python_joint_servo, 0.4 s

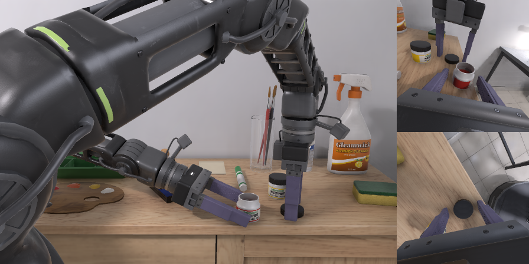R joints -7 62 1 58 -24 65 -97, 653 -113 17, 0 0 -100, -90 -43 0, 72. L joints 56 86 59 113 47 -8 24, 567 -55 17, 48 -80 -35, -86 -52 0, 72. Torso joints 526. Camera 27 -465 350, 68 69 -24, 71 -70 0
right.servo_j([-0.126, 1.077, 0.025, 1.020, -0.410, 1.127, -1.686])
right.gripper.move(0.072)
left.servo_j([0.981, 1.496, 1.026, 1.976, 0.821, -0.141, 0.425])
left.gripper.move(0.072)
torso.move(0.526)

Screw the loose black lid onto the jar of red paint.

right.servo_j([-0.126, 1.079, 0.025, 1.016, -0.410, 1.131, -1.686])
right.gripper.move(0.025)
left.servo_j([0.980, 1.495, 1.024, 1.975, 0.822, -0.139, 0.426])
left.gripper.move(0.026)
